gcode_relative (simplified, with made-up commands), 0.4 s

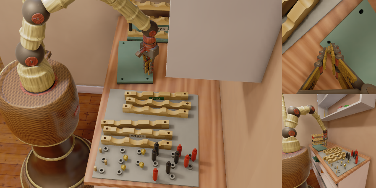R 531 283 83, 0 -1 -100, -87 50 -1, 9. Base. Camera 780 -1079 1484, -14 64 -76, 98 21 -1

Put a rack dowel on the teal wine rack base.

G91 G1 X0.2 Y1.0 Z-1.6 A0.0 B0.0 C0.0 S0.0
